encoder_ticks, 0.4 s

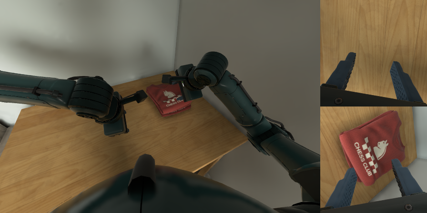R joints 46 27 -37 126 35 -105 -51, 482 -119 202, 62 16 -77, 74 21 64, 56. L joints 100 36 -98 135 69 -86 20, 373 90 170, 43 -3 -90, -89 -15 -42, 56. Torso joints 325. Base. Head -6 46. Camera 109 -9 504, 69 -7 -72, -10 -99 0
2570,2359,1630,3479,2442,855,1467,56,3190,2453,933,3589,2833,1075,2271,56,325,0,0,2048,1980,2571

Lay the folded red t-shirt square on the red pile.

2612,2368,1660,3476,2442,885,1447,56,3190,2453,933,3589,2833,1074,2272,56,325,0,0,2048,1979,2569
